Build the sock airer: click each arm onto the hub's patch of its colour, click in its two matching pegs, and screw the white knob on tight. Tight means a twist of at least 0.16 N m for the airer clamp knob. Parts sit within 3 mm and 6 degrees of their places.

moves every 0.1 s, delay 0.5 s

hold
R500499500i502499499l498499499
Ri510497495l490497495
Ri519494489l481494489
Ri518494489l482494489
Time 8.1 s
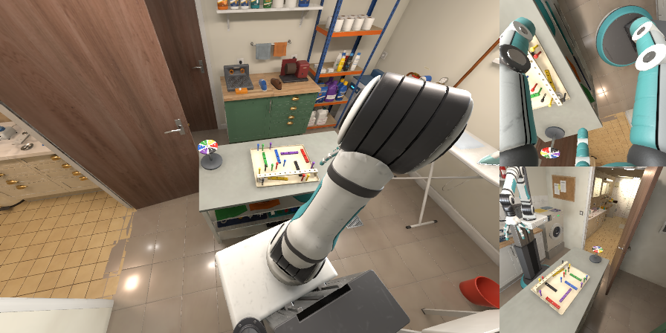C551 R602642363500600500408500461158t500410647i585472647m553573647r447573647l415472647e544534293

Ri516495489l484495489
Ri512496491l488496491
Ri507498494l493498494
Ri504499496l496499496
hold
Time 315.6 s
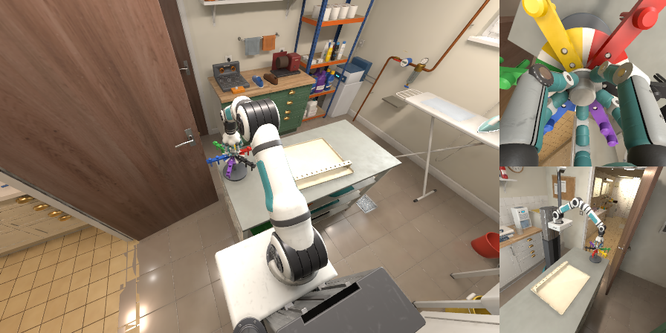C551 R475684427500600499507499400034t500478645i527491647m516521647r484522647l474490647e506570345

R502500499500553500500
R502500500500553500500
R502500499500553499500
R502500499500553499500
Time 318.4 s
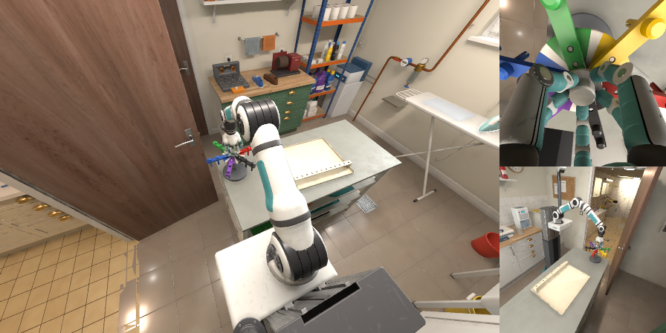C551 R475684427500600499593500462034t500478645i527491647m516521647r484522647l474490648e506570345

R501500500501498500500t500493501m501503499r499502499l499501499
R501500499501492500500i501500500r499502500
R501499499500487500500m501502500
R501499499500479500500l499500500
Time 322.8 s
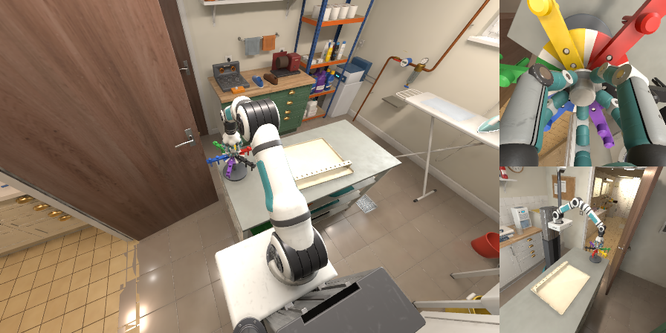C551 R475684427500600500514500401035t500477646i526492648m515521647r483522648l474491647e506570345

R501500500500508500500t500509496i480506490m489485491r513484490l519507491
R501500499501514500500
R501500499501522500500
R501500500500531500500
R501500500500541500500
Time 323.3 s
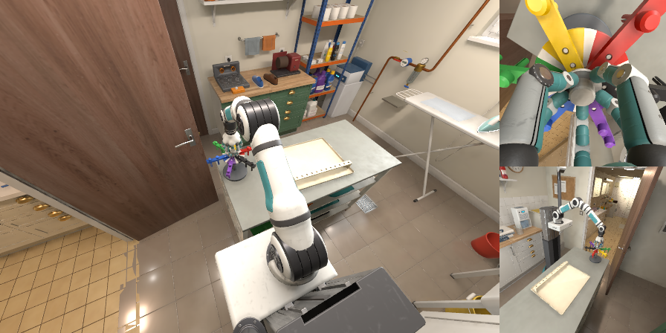C551 R475684427500600499512499401034t500478645i527492648m515521647r483522648l474491647e506570345

R501500500500549500500
R501500500500552500500
R502500500501553500500
R502500499501553500500
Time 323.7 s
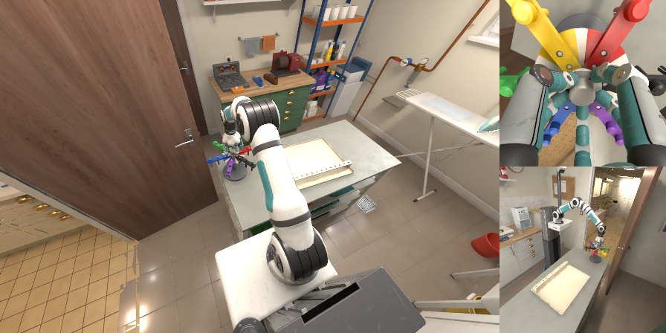C551 R475684427500600500492500400034t500478645i526491648m515520647r483522647l474491647e506570344

R502500500500553500500
R502500500500553500500
R502500499500552500500
R502500499500552500500
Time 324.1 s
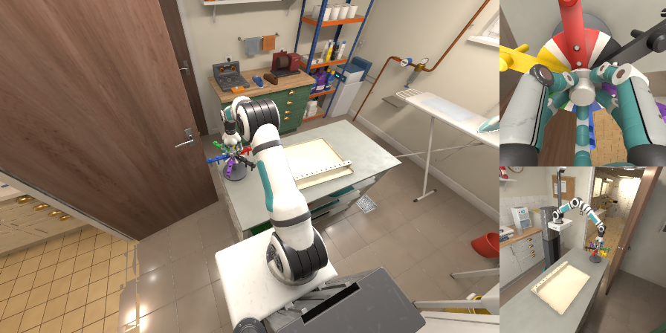C551 R475684427500600499431499427034t500478645i527491648m515521647r484522648l474491647e506570345

R502500499500552500500
R502500499500552500500
R502500499500552500500
R502500499500553500500
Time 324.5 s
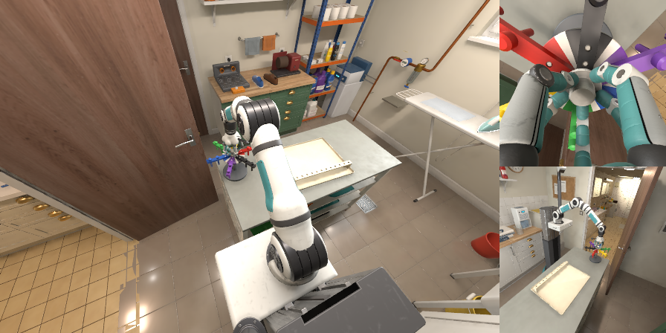C551 R475684427500600500400500499034t500478645i527491648m515521647r484522648l474491647e507570345

R502500499500550500500
R502500499500538500500
R501499500500482500500
hold
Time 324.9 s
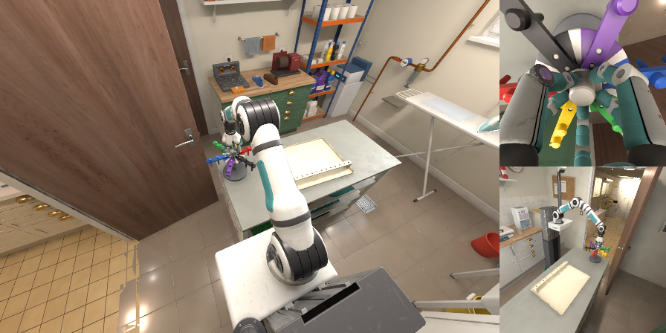C551 R475684427500600500428500570034t500478645i526491648m515520647r484523648l474492647e507569344

hold
hold
hold
R503499499500508500500
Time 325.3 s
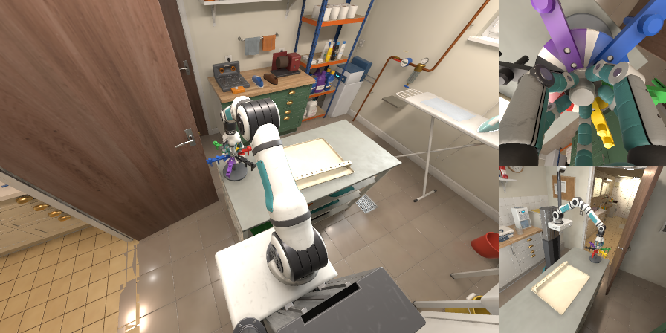C551 R475684427500600501489499599031t500478645i524486647m523515647r492519645l471501647e506569344

R503499499500515500500
R502499499500511501500
hold
R502499499
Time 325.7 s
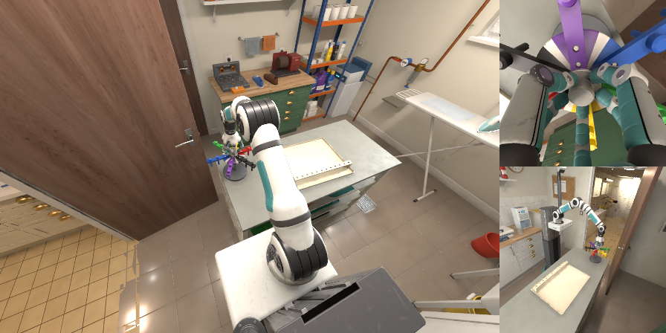C551 R475684427500600500462500593030t500478645i526492647m517519647r487517645l472495648e506570344

R502499499500501500500
hold
hold
Rt500508496m485489491r506488494l521500491
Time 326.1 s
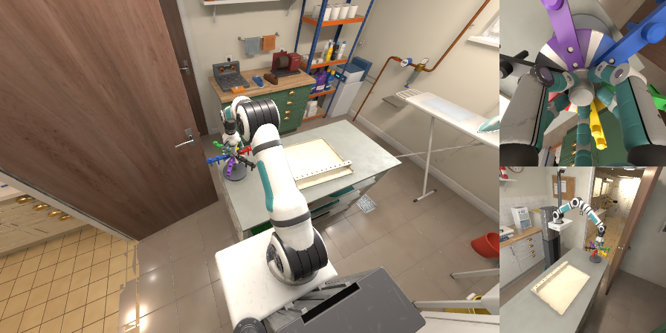C551 R475684427500600500475500597030t500478645i525489647m520517647r489518645l471498647e507569344

R502498499t500504497i488507493m488494493r503493496l516498493
Rt500496500i498504497m494502497r496501500l506496497
Rt500491501i505501499m498508499r492507501l499493499
R502497499t500490502i506501500m501508500r491508502l498493500
Ri506500500m502508501l497494500
Rt500497500i503500500m501504501r498503501l498497500
Ri501500500
hold
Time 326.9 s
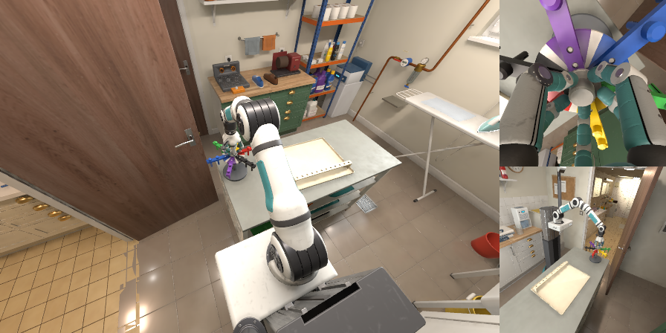C551 R475684427500600500476500597033t500476645i525489647m519518646r488519645l471498647e507569344

hold
R501498500t500498500i502499500m501501500r499502500l498499500
R501495500t500494500i505498500m503504500r496505500l495498500
R501488499i505498500
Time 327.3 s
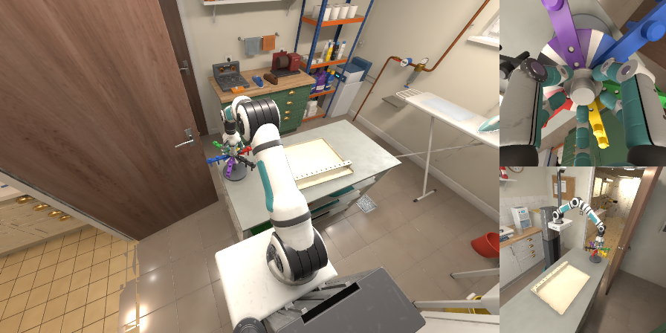C551 R475684427500600500476500597049t500468646i531490646m519526647r481526647l469490646e507569344

R501479499m503503500
R501469499
R501461499
R501458499
R501459499
R501467500
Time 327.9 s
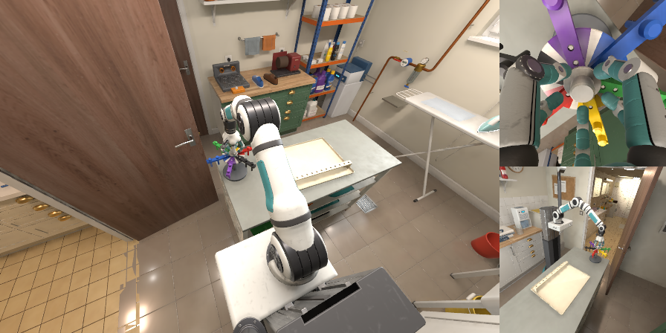C551 R475681427500600500476500597057t500463646i534489646m521529647r479529647l466489646e507568343

R502477500
R502488500
hold
R501499499
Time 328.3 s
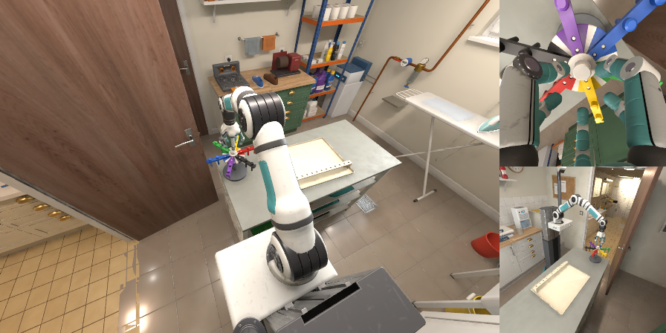C551 R475666427500600501476499597060t500462646i536488647m522530647r477531647l464488646e508562339

hold
hold
hold
hold
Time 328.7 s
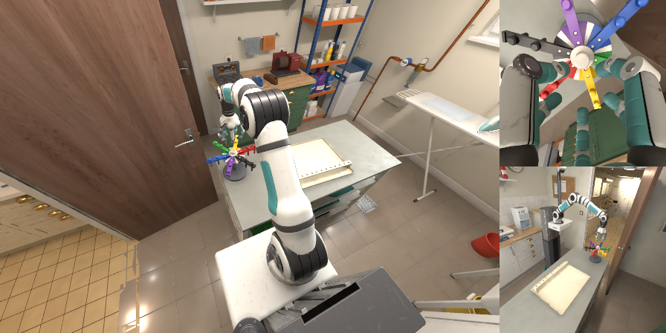C551 R475656427500600500476500597060t500462646i536488647m522530647r477531647l464488646e509559337

hold
hold
hold
hold
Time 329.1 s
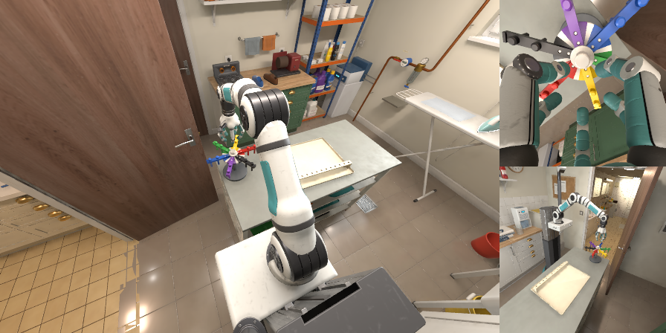C551 R475655427500600500476500597060t500462646i536488647m522530647r477531647l464488646e509559337

hold
hold
hold
hold
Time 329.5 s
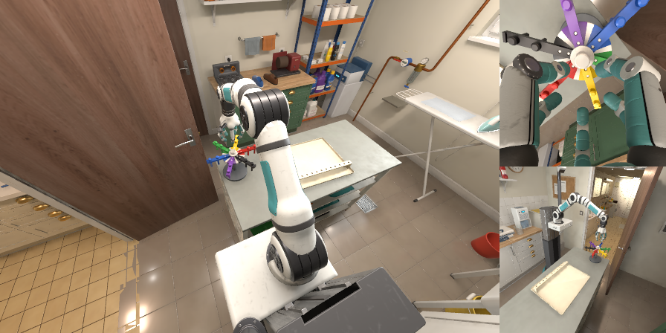C551 R475656427500600500476500597060t500462646i536488647m522530647r477531647l464488646e509559337

done
